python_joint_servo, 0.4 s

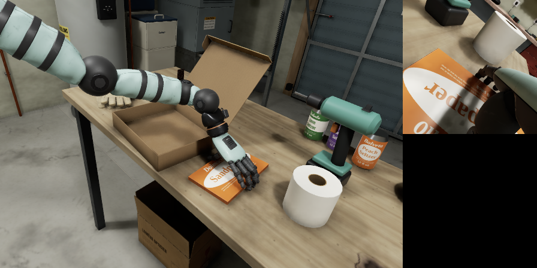R joints 18 46 36 57 -50 11, 556 -345 -3, 0 1 -100, 11 -99 -1, 96, tips 15 -38 106, 29 131 107, 5 132 107, -19 132 103, -45 124 83. Torso joints 406. Base. Camera 6 -716 536, 62 58 -53, 72 -69 9
arm.servo_j([0.306, 0.797, 0.637, 1.000, -0.869, 0.191])
arm.gripper.move(0.096)
arm.move_thumb(0.015, -0.038, 0.106)
arm.move_index(0.029, 0.131, 0.107)
arm.move_middle(0.005, 0.132, 0.107)
arm.move_ring(-0.019, 0.132, 0.103)
arm.move_little(-0.045, 0.124, 0.083)
torso.move(0.406)
base.move(0.000, 0.000, 0.000)

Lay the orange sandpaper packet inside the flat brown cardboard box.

arm.servo_j([0.305, 0.794, 0.650, 1.008, -0.873, 0.181])
arm.move_thumb(0.015, -0.031, 0.112)
arm.move_index(0.028, 0.125, 0.110)
arm.move_middle(0.005, 0.130, 0.108)
arm.move_ring(-0.018, 0.125, 0.110)
arm.move_little(-0.044, 0.119, 0.089)
